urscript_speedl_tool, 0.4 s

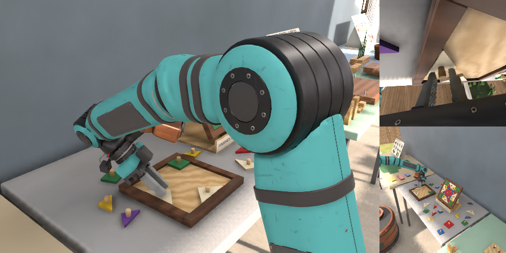R -67 482 743, 68 73 -7, 10 0 99, 22. Base. Camera 526, 0 39 92, 100 -1 0

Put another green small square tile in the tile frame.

speedl(in_tool([-0.074, 0.028, -0.028, -0.07, 0.09, -0.09]), a=5)
rq_move(171)
set_base([0.000, 0.000, 0.000])
